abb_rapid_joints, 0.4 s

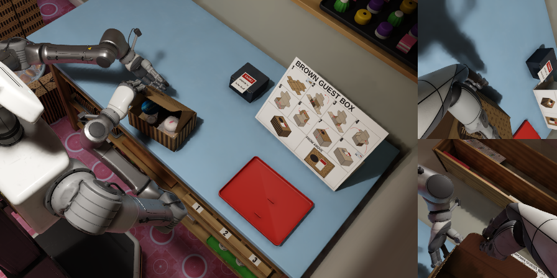R joints 29 14 -75 125 -53 -88 66, 480 62 1056, 76 14 -63, 62 12 78, 0, tips 17 44 134, 25 57 135, 6 57 135, -11 57 131. L joints 32 45 -40 114 63 -58 139, 625 86 949, 12 -97 -22, -36 -25 90, 104, tips 9 10 133, 25 -110 136, 6 -113 135, -11 -114 131. Torso joints 772. Base. Camera -54 -621 2213, 42 29 -86, 67 -74 8
T_ROB_R: MoveAbsJ [29.4,13.6,-74.8,125.3,-52.9,-88.2,66.2], vmax, fine, tool0;
T_ROB_R: g_MoveTo 0.0;
T_ROB_R: Set_thumb [17.5,43.9,133.7];
T_ROB_R: Set_index [24.6,56.7,134.8];
T_ROB_R: Set_middle [6.3,56.7,135.2];
T_ROB_R: Set_ring [-11.2,56.8,131.3];
T_ROB_L: MoveAbsJ [32.0,45.3,-40.4,114.3,62.6,-58.1,138.8], vmax, fine, tool0;
T_ROB_L: g_MoveTo 103.7;
T_ROB_L: Set_thumb [8.7,10.2,133.0];
T_ROB_L: Set_index [24.9,-109.9,135.7];
T_ROB_L: Set_middle [6.5,-112.9,135.3];
T_ROB_L: Set_ring [-10.7,-113.5,130.9];
Set_torso [771.6];
Set_base [0.0,0.0,0.0];

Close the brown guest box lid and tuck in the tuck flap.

T_ROB_R: MoveAbsJ [27.3,18.8,-79.9,115.3,-72.0,-80.7,83.6], vmax, fine, tool0;
T_ROB_R: Set_thumb [18.4,63.8,125.0];
T_ROB_R: Set_index [23.1,47.4,130.4];
T_ROB_R: Set_middle [5.9,49.8,132.0];
T_ROB_R: Set_ring [-11.1,52.5,129.9];
T_ROB_L: MoveAbsJ [32.1,45.4,-40.3,114.2,62.8,-58.2,138.8], vmax, fine, tool0;
T_ROB_L: Set_thumb [9.0,10.5,132.4];
T_ROB_L: Set_index [25.0,-112.6,134.7];
T_ROB_L: Set_middle [6.4,-112.3,135.7];
T_ROB_L: Set_ring [-11.0,-113.5,130.9];
Set_torso [770.7];
Set_base [0.0,-0.1,0.0];
